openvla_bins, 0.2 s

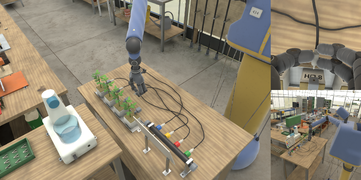R 15 19 1329, 7 74 67, 65 47 -59, 3, tips 0 -14 158, 15 11 159, -15 12 160. Base. Camera 1849, -8 -73 -67

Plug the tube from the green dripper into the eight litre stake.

118 139 124 128 128 128 1 128 128 128 128 128 128 128 128 128 128 128 128
